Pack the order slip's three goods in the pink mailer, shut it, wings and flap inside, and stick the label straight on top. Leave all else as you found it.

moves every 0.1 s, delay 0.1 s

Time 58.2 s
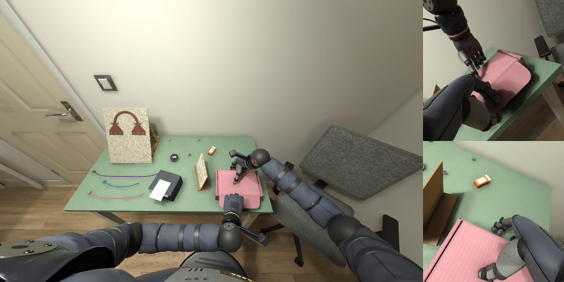C547 R530662341469590470502532595077t515501625i524592625m507593626r490540566l479539559e595615269 L528666304507597524473525407016t515470624i523438625m506440623r490460566l479461559e437632270 E508547

R500499502495500500500 L498497481507500498500m501495503e497503489
R500496504489500500500 L499491479506500498500e499503489
R499495505487500501500 L499485484502500499500i500501500m500498501
R500496505486500501500 L500480490497499500500
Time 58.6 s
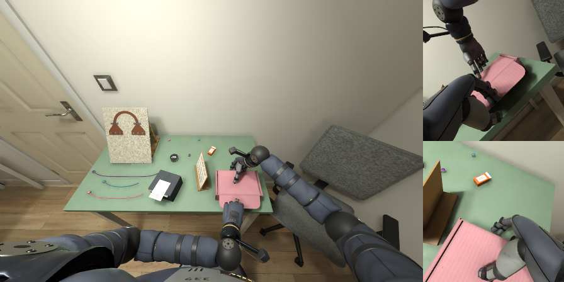C547 R529662342469587463502540592076t515501624i524592625m507593626r490540566l479539559e593613272 L528664297510594533474535410020t515470624i524436626m507435627r490460566l479461559e435633266 E508547

R500497505486500500500 L501477496494499502500m499501499
R500497505486500500500 L501476500492500503500m499502499
R500497505486500500500 L500477502491500503500e510499508
R500497506487500500500 L500479503491500502500
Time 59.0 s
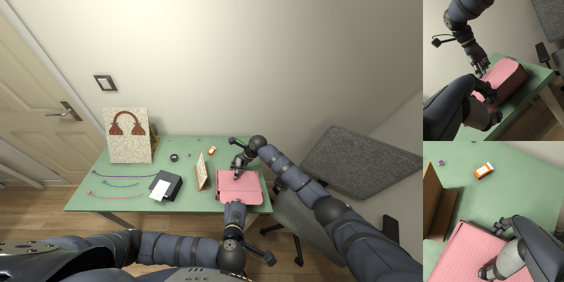C547 R529660343468577445502559581076t515501624i524592625m507593626r490540566l479539559e587609280 L528655294507596526474527407019t515470624i524437626m506435626r490460566l479461559e438633265 E508547

R500498504491499500500 L500487503494500502500
L500495501497500501500
hold
hold
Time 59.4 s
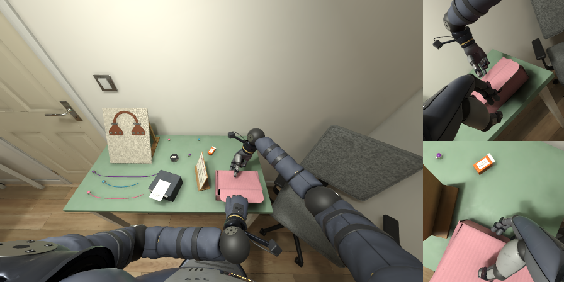C547 R529659344468569435501569572076t515501624i524592625m507593626r490540566l479539559e582606286 L528649294505599516473517405019t515470624i524437626m506436626r490460566l479461559e442633267 E508547

R500500499 L500507501505500499500
R500500499 L500515503510500497500
R501500499 L500517505512500496500
L500515507512500496500
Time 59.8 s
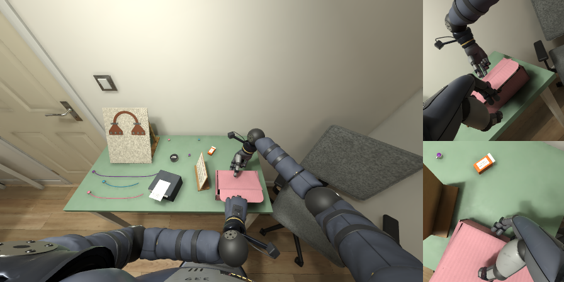C547 R529659344468569435501569572076t515501624i524592625m507593626r490540566l479539559e582606286 L528652295507597524474525407019t515470624i524437626m506437625r490460566l479461559e439633266 E508547

R500500499 L500513510512500497500
Rm499498500 L500512513512500497500m501496501e492497505
Rm499496500 L500510515512500496500e494497507
R500502498m499494500 L500508518510500497500m501490503
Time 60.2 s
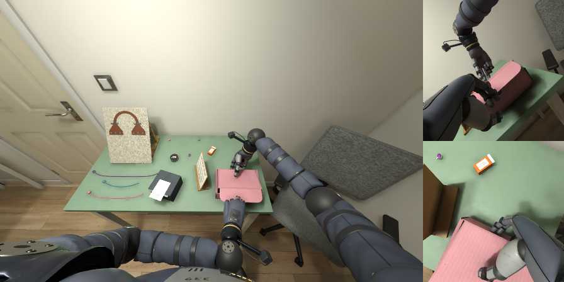C547 R530658344468570436501568573079t515501624i524593625m507597625r490540566l479539559e582606286 L528658300512589543475545414015t515470624i524437626m506444622r490460566l479461559e435632267 E508547

Rm499493500 L499506519509500498500m501488505
Ri499497501m499491501 L499505519508500498500m500487505
Rm499490501 L500504519507500498500m500486505
R500502497499500500500 L500502518506499498500m500488504
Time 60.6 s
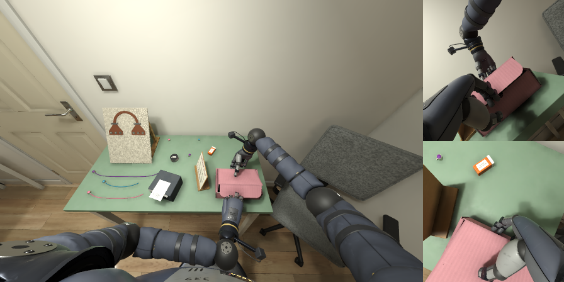C547 R530658344468570436501568573078t515502624i524593625m507596625r490540566l479539559e583606285 L528660306515583553477556420016t515470624i524437626m506441624r490460566l479461559e434631269 E508547

R500502495503500500500m499491500 L500500512m500490503
R499502494507500500500t500504500m500497500e514504489 L500499505501500499500
R499504493509500500500t500509501i500499500m500497500r500500498l500500498e515506486
R500504493510500500500m500498500r500500497 L500499502m500494502
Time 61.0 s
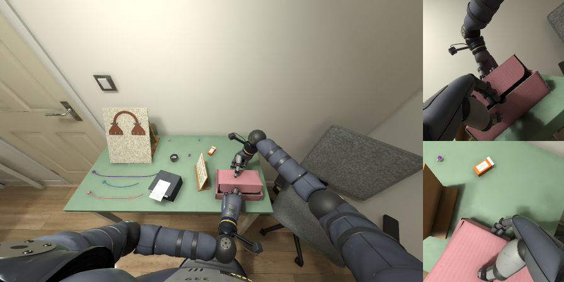C547 R530659343468574441501563578076t515501624i523591626m506593625r490540566l479539559e587608282 L528661311517580558478561424019t515470624i524437626m506435626r490460566l479461559e433631270 E508547

R500505493511500499500m500497500r500500497l500500497 Lm500494501
R499506494510500499500t500505500m500497500r500500497 L500499502m500494501
R499506495506500500500r500500497l501501498 L500497495498499500500
R499505496503500500500l500501498 L500495488
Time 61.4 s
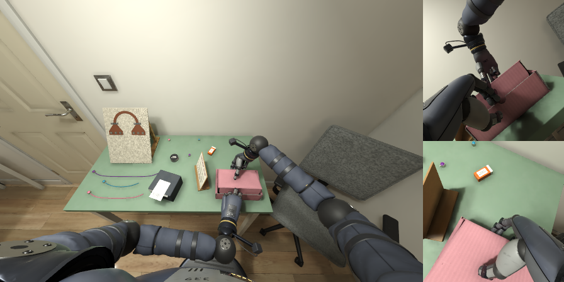C547 R530660342468582452501551586073t516504625i523592626m506594625r490540562l479539556e591610277 L528661310517580558478560423019t515470624i524437626m506436626r490460566l479461559e433631269 E508547

R499505496506500500500t499503500i500499500m500498500r500501498 L500494481e501502494
R500505495510500500500t499502500r500501500 L500493477502500500500m500504499
R500504495508500500500l500500501 L499492479504500499500m500506499
Rr500500502l501499502 L500492482505500499500m500506499
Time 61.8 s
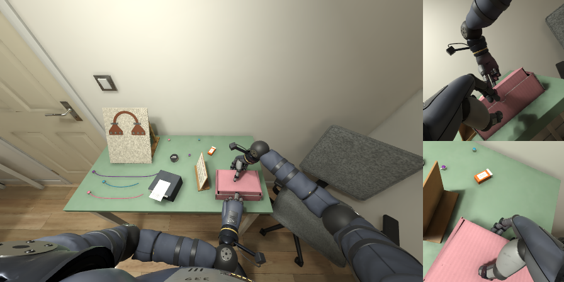C547 R530661341468586459501543590072t516505625i523591626m506592625r490541560l478540554e593612273 L528659303517580558478560423022t515470624i524437626m506431627r490460566l479461559e434632267 E508547

Rt499501500 L500496490504500499500m500503499
Rt499500500r500500502l500499502
Rt500498500i500501500
Rr500500502l500500502
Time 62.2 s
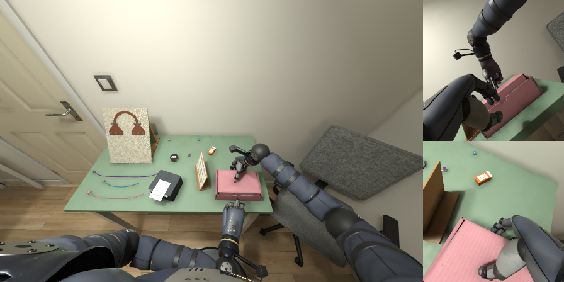C547 R530661341468587461501541591072t515504624i523591626m506592625r491541562l479539556e594612273 L528657298518576562479565427019t515470624i524437626m506436625r490460566l479461559e434633264 E508547

R500502499501501500500 L497499500t500504500i500496500m500496500
R500503498506501499500 L486499500501500500500
R501505497511501499500t499498500m500501500r499500502l500500502 L472500501502500500500e473494504
R500505496513501500500 L459501501504501499500e460489505
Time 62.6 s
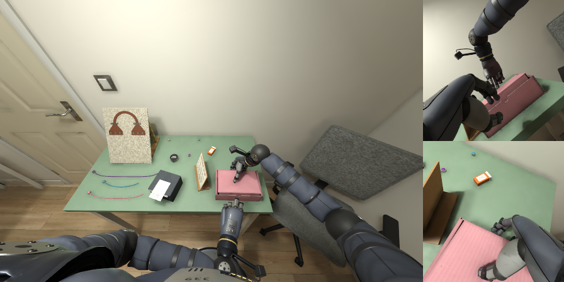C547 R530662341468588465502538593074t516502624i523592626m506592625r491541564l479539558e594613271 L525656298518576563479565427025t515473624i524434626m506434625r490460566l479461559e431632264 E508547

R499505496513501500500 L451500501505501498500e453484503
R499504497508500500500 L448500501505500498500e451481501
L448501501505500499500e453478499
L448501502505501499500e455475498
